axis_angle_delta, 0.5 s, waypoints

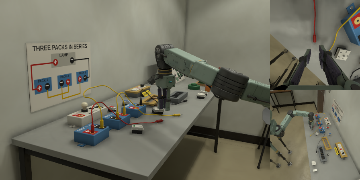R 705 78 75, -4 -6 -100, 79 -61 1, 25. Base. Camera 355 1145 388, 42 -88 -21, -90 -43 2

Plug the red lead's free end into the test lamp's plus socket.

position: 2.3 3.2 -3.9; rotation: 0.11 0.17 0.98 2.4
base: 0.0 0.0 0.0
